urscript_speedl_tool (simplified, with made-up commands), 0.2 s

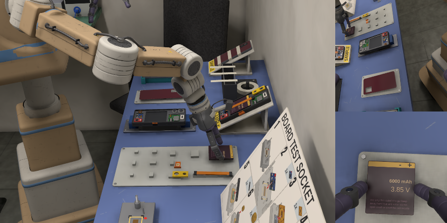R 103 768 1065, 36 93 -1, -5 1 -100, 57, tips 0 -38 146, 0 36 146. L -236 499 1536, 17 67 -73, -93 35 11, 126, tips 0 75 146, 0 -74 147. Base. Camera 800, -3 51 86, 100 6 0

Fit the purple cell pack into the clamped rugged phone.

right: speedl(in_tool([0.000, 0.000, 0.000, 0.00, 0.00, 0.00]), a=5)
right: rq_move(157)
right: set_thumb([0.000, 0.024, -0.001])
right: set_index([0.000, -0.027, 0.000])
left: speedl(in_tool([0.000, 0.000, 0.000, 0.00, 0.00, 0.00]), a=5)
left: rq_move(0)
left: set_thumb([0.000, 0.000, 0.000])
left: set_index([0.000, 0.000, 0.000])
set_base([0.000, 0.000, 0.00])
